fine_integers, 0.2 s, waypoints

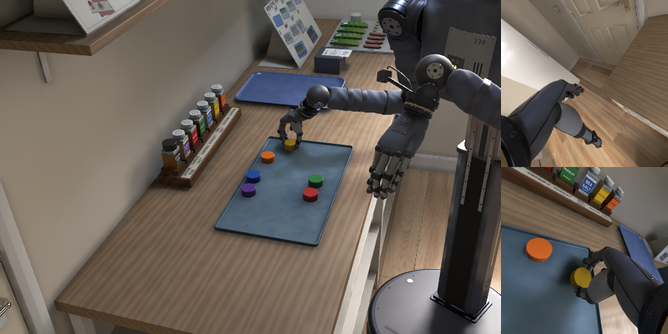R 202 -530 888, 0 0 -100, -1 -100 0, 36, tips 15 23 124, 24 74 125, 6 74 125, -10 40 62, -21 39 56. L 565 84 1205, 0 0 -100, -100 0 0, 96, tips 15 12 123, 21 -106 124, 4 -106 125, -13 -107 122, -28 -104 102. Base. Camera 1422 618 1882, -56 -63 -54, -71 70 -7
20190,-52963,88817,-31395,173,-11,3638,1496,2282,12396,2407,7394,12510,607,7444,12456,-959,4018,6190,-2116,3920,5606,56527,8429,120498,22219,-22194,-11,9600,1511,1199,12309,2107,-10567,12423,400,-10621,12529,-1251,-10689,12155,-2812,-10439,10221,0,0,0

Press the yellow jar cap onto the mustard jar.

20204,-52983,90195,-31405,166,-10,2169,2053,6740,10363,2106,4980,11817,588,5238,11665,-970,4025,5974,-2013,4028,5406,56531,8411,120502,22219,-22194,-9,9600,1511,1198,12309,2107,-10567,12423,400,-10621,12529,-1251,-10689,12155,-2813,-10439,10221,0,-7,-1
